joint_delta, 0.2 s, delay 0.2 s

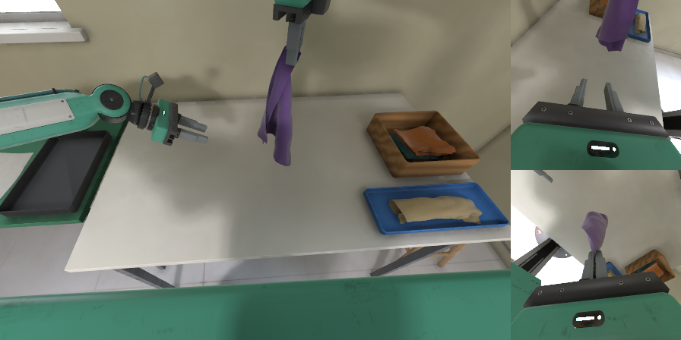R joints 124 28 -100 95 -60 95 5, 549 -96 376, -1 0 -100, 86 -50 0, 2. L joints 93 57 -103 111 129 -34 -52, 564 120 170, 12 -82 -56, -99 -15 0, 34. Torso joints 571. Head -3 53. Camera 130 -3 573, 60 -3 -80, -5 -100 0

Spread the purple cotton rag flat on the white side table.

R524497468500517480654498 L539489458534437565602500 T499
